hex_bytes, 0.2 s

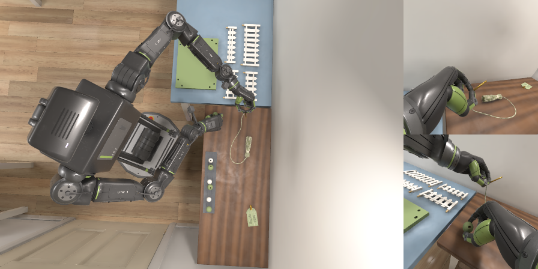R 73 1210 232, 12 89 44, 98 -18 9, 14, tips 15 26 124, 15 66 125, 7 44 64, -10 41 58, -22 41 52. L 217 1134 228, 8 59 -80, -97 21 6, 0, tips 20 -38 107, 19 -51 108, 7 -45 63, -10 -43 56, -22 -41 51. Base. Camera 1263, 0 99 11, 100 0 0

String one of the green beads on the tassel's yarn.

7B38AA68781F8F580CFFC8008008008008008008008008008018167F8800800800800800800800800800FFF800800800800800800800800800800800800800800800800800800
